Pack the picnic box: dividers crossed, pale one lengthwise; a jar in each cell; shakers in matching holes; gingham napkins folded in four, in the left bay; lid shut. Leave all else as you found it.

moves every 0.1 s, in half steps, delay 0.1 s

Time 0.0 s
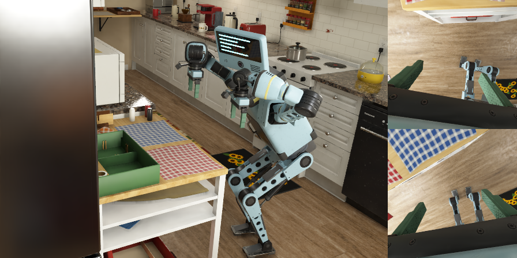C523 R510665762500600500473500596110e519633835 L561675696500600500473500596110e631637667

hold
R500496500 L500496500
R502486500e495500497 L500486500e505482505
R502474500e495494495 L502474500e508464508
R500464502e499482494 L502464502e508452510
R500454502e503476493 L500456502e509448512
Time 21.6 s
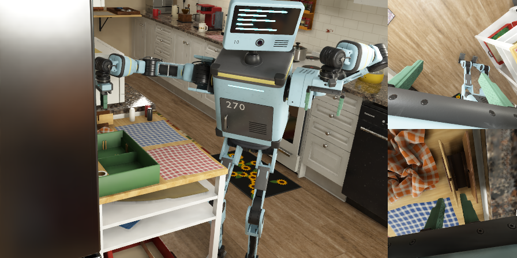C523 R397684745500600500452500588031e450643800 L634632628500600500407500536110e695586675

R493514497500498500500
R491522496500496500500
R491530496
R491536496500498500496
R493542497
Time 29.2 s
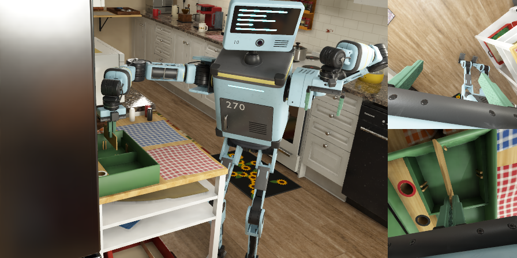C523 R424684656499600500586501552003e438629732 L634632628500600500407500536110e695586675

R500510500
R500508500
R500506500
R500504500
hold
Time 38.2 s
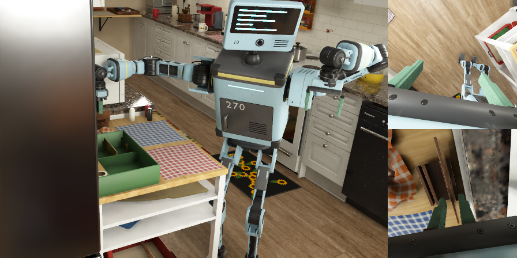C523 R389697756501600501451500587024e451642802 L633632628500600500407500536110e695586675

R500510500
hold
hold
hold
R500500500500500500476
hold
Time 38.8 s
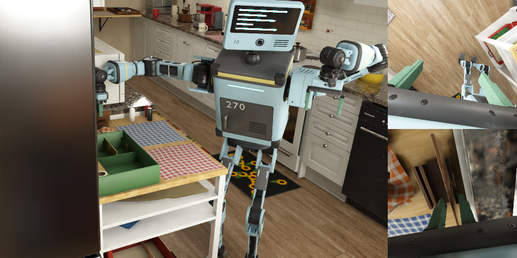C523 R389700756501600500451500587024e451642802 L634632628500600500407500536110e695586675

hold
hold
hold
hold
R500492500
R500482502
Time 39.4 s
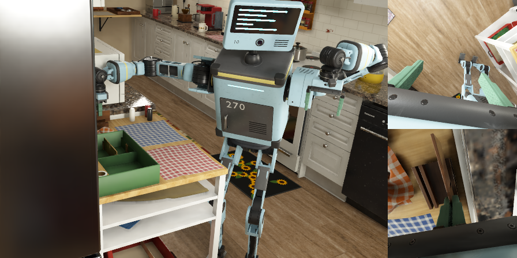C523 R389700756501600500451500587003e451642802 L634632628500600500407500536110e695586675

R500464502
R500448500
R501428496500500502500e499498496
R506418489e494498493
R515426466e488494484
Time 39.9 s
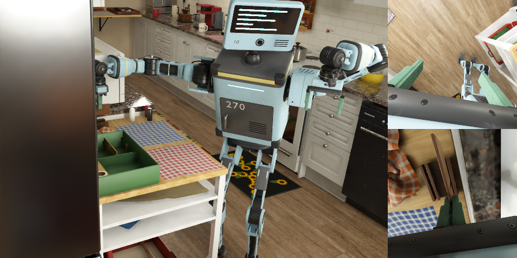C523 R389688756500600500451500587003e451641802 L633632628500600499407500536110e695586675

R526444443500500500500
R533466425
R535484417
R536492412 L500500500
R538494414
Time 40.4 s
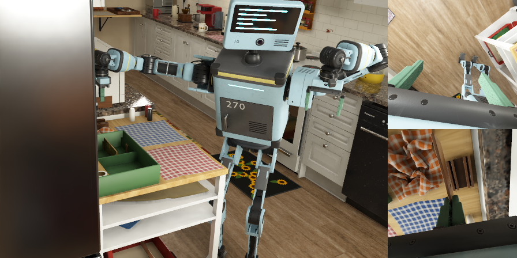C523 R396675740499600500451499587003e447639795 L634632628500600500407501536110e695585675

R538492414
R536492414500498500500
R536496412
R538498412
R536502412
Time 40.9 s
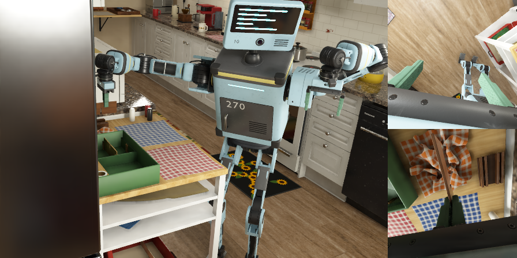C523 R406673716499600501450499587003e441635783 L634632628500600499407501536110e695585675

R535504415
R535508415498498498500
R534510413
R534510413e491486430
R534510413e494484428
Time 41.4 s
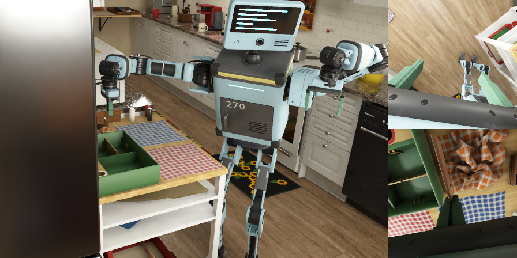C523 R416675692500600500449500586003e436632766 L634632628500600499407501536110e695585675

R534508413e498484427
R535510415
R529506428
R523506444500498500500
R514506462
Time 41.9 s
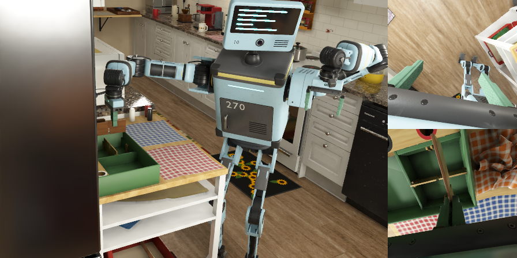C523 R424677669500600500449500586003e436629745 L634632628500600500407500536110e695586675

R509504477
hold
hold
hold
R500500500
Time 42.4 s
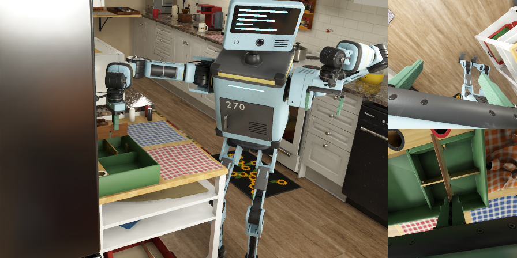C523 R427678663500600500449500586003e437628740 L634632628500600500407501536110e695586675

hold
R500504500
R500508500
R498514500
R498522498
R500526498
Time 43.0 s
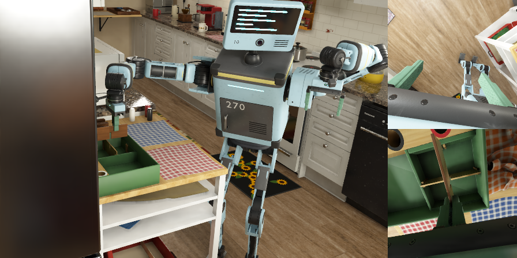C523 R427680663500600500449500586003e437629740 L634632628500600500407500536110e695586675

R500524498
R500516500
R500510500
hold
R500502500
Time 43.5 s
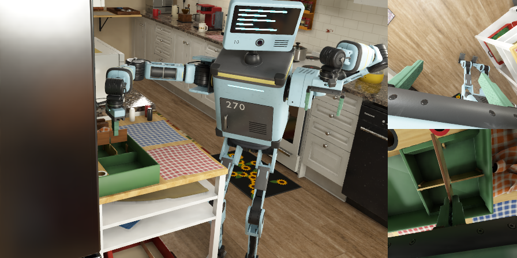C523 R426685663500600500449500586003e437631740 L634632628500600500407500536110e695586675

hold
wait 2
R500502500
R500504500
R502508502
R502510502
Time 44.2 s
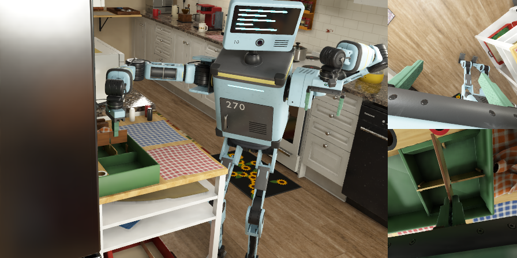C523 R426686663500600500449500586003e437631740 L634632628500600500407500536110e695586675

R500510500
R500510500
R500512500
R500512500
R498510500
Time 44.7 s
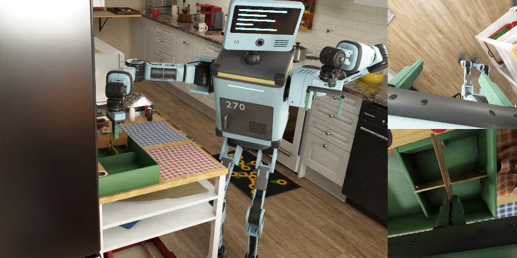C523 R427689663500600500449500586003e437632740 L634632628500600500407500536110e695586675

R500510500
R500510500
R500510500
R500512500
R500512500
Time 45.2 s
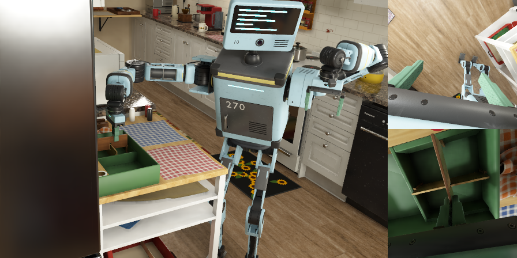C523 R427692663500600500449500586003e437633740 L634632628500600500407500536110e695586675

R500510500
R500510500
R500510500
R500510500
R500510500
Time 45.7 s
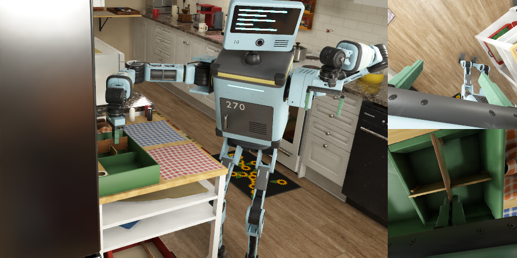C523 R427695663500600500449500586003e437634740 L634632628500600500407500536110e695586675

R500512500
R500512500
R500510500
R500510500
R500510500
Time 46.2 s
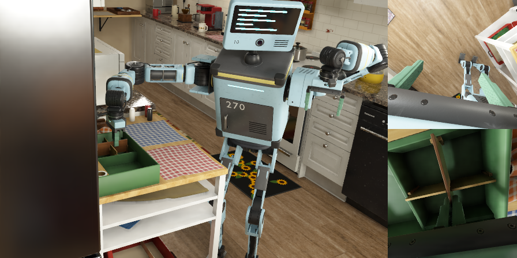C523 R427698663500600500449500586003e437635740 L634632628500600500407500536110e695586675

R500510500
R500510500
R500512500
R500512500
R500500500
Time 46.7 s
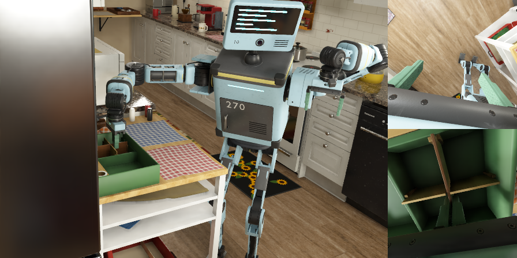C523 R427700663500600500449500586003e437636739 L634632628500600499407500536110e695586675

hold
hold
hold
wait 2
R500500500500500500521
hold
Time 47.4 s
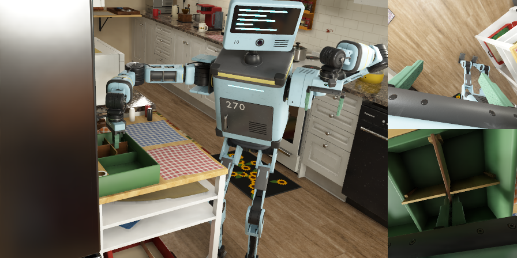C523 R427700663500600500449500586003e437636739 L634632628500600500407500536110e695586675

hold
hold
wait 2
R500492500
R500482500
R500466500
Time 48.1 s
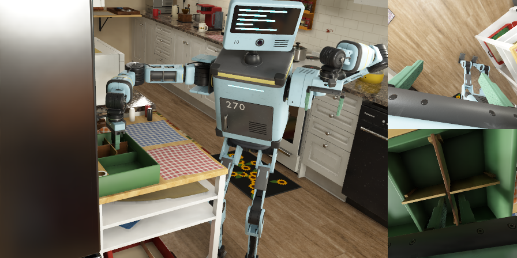C523 R427700663500600500449500586024e437636740 L634632628500600500407500536110e695586675

R500452500
R496434501
R493422504502500500504
R485424505500504502500
R481434506497510507506
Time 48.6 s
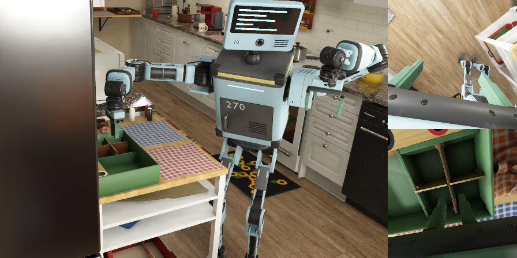C523 R426685664500600500449500586028e437632740 L634632628500600500407500536110e695586675

R475446508497518513500
R473454508496522517507
R470452511494524520500
R464446514494524520507
R462444514494524520500e499480513
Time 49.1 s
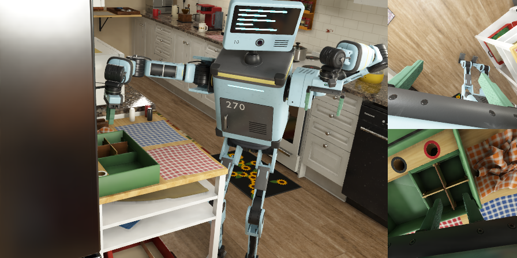C523 R419669666487599497464498593041e436627743 L634632628500600500407500536110e695586675

R462444514494524520507e502478508
R464448514496524517500e503480505
R464454512496524517507
R461460509496526519500
R453462508496526519505
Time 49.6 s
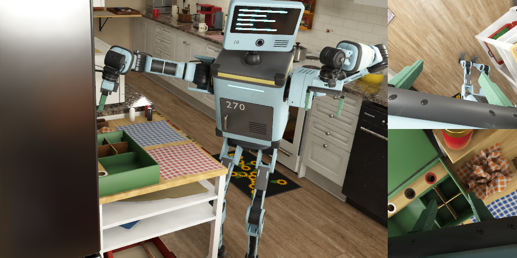C523 R410656670471596497484498599061e437622745 L634632628500600500407500536110e695586675

R439470509498524521500
R426476508500524520506
R423486505502524520500
R425492504502524520503
R437496503501520516500
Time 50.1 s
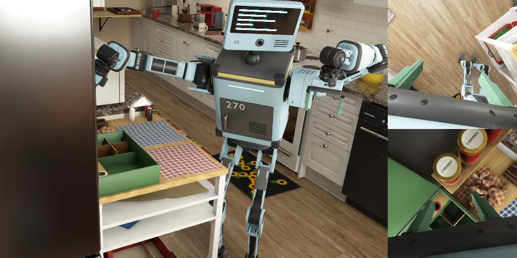C523 R391647672453588506511499599073e438620740 L634632628500600499407500536110e695586675

R451496502501516512500
R467498501502510510500
R480500500501506506500
hold
hold
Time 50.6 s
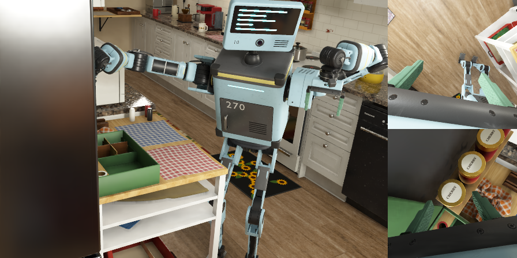C523 R379646673445583514524499597076e439619734 L634632628500600500407500536110e695586675

R500500500500500502500
hold
hold
R496504501
R494508501
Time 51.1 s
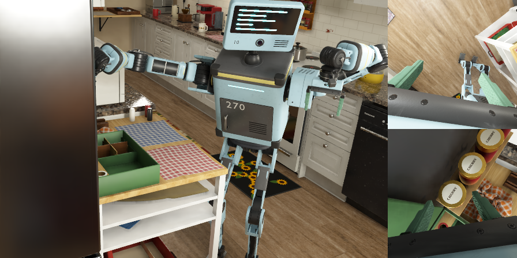C523 R379646673445582515525499597076e439619734 L634632628500600500407500536110e695586675

R488516503
R484520503498500500500
R480522504
R482522504
R486518503
